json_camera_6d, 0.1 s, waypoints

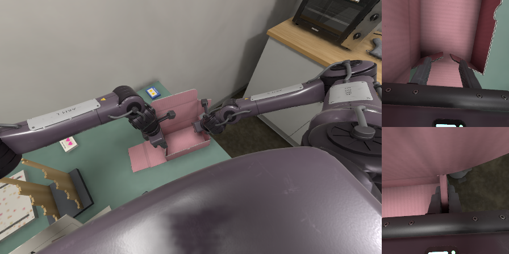R 46 -15 764, -20 -1 98, 93 -32 18, 10. L -122 58 674, 16 43 89, 38 81 -46, 50. Base. Head -26 60. Camera 1514, 0 -50 -87
{"right": {"position": [0.046, -0.015, 0.764], "rotation": [-0.314, -0.947, -0.071, 0.929, -0.321, 0.184], "gripper": 0.010}, "left": {"position": [-0.122, 0.058, 0.674], "rotation": [0.913, -0.406, 0.033, 0.375, 0.807, -0.457], "gripper": 0.050}, "base": [0.000, 0.000, 0.000], "head": [-0.450, 1.050]}

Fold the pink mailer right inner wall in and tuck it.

{"right": {"position": [0.046, -0.006, 0.782], "rotation": [-0.308, -0.949, -0.066, 0.931, -0.315, 0.187], "gripper": 0.008}, "left": {"position": [-0.126, 0.065, 0.682], "rotation": [0.917, -0.397, 0.043, 0.369, 0.801, -0.472], "gripper": 0.051}, "base": [0.000, 0.000, 0.000], "head": [-0.442, 1.043]}
